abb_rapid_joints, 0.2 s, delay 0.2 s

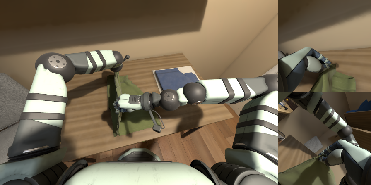R joints 101 42 86 141 16 12 -78, 301 83 1028, 5 57 -82, 8 82 57, 0, tips 10 32 104, 18 41 105, 2 41 106, -11 38 102. L joints 109 10 50 73 59 23 35, 689 161 910, 44 -18 -88, -58 -80 -13, 0, tips 9 -33 104, 18 -40 105, 3 -44 107, -10 -38 102. Torso joints 681. Base. Head 0 55. Camera 127 0 1403, 57 0 -82, 0 -100 0
T_ROB_R: MoveAbsJ [101.0,41.5,85.9,141.0,16.2,11.8,-77.8], vmax, fine, tool0;
T_ROB_R: g_MoveTo 0.0;
T_ROB_R: Set_thumb [10.4,31.7,104.5];
T_ROB_R: Set_index [17.8,40.7,105.1];
T_ROB_R: Set_middle [2.3,40.7,106.4];
T_ROB_R: Set_ring [-10.7,37.9,101.9];
T_ROB_L: MoveAbsJ [109.5,10.3,50.3,72.5,59.3,23.0,34.6], vmax, fine, tool0;
T_ROB_L: g_MoveTo 0.0;
T_ROB_L: Set_thumb [8.5,-33.2,104.4];
T_ROB_L: Set_index [18.2,-40.1,104.8];
T_ROB_L: Set_middle [3.0,-44.1,107.3];
T_ROB_L: Set_ring [-10.5,-37.6,101.7];
Set_torso [680.7];
Set_base [0.0,0.0,0.0];
Set_head [0.1,55.0];

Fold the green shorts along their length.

T_ROB_R: MoveAbsJ [101.8,35.7,86.0,139.1,16.4,15.2,-75.4], vmax, fine, tool0;
T_ROB_R: Set_thumb [16.8,64.1,87.2];
T_ROB_R: Set_index [14.9,22.4,95.6];
T_ROB_R: Set_middle [4.9,28.2,99.4];
T_ROB_R: Set_ring [-10.6,38.1,101.8];
T_ROB_L: MoveAbsJ [109.3,10.9,49.9,72.7,58.7,23.3,34.3], vmax, fine, tool0;
T_ROB_L: Set_thumb [17.4,-65.6,86.9];
T_ROB_L: Set_index [15.2,-20.5,94.6];
T_ROB_L: Set_middle [4.4,-30.5,99.5];
T_ROB_L: Set_ring [-10.4,-38.7,102.5];
Set_base [0.0,0.3,0.0];
